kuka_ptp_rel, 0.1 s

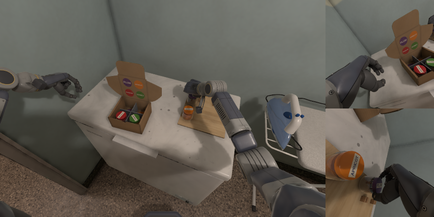R joints 17 46 -36 56 35 -47 -62, 715 -166 73, 50 -29 -82, 52 86 1, 28, tips 15 16 124, 15 75 125, 6 44 67, -10 40 60, -21 40 54. L joints 67 64 -61 74 83 -65 -21, 583 376 207, 14 -25 -96, -94 27 -21, 17, tips 15 -31 124, 24 -63 126, 6 -63 125, -10 -40 66, -22 -39 59. Torso joints 651. Base. Head 0 49. Camera 112 1 659, 65 0 -76, 0 -100 0

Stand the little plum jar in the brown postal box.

R: PTP_REL {A1 0.13, A2 0.20, A3 0.05, A4 0.88, A5 -0.27, A6 -0.92, A7 0.52}
R: GRIP(13.2)
L: PTP_REL {A1 0.04, A2 -0.01, A3 0.00, A4 0.05, A5 0.00, A6 -0.01, A7 0.01}
L: GRIP(17.6)
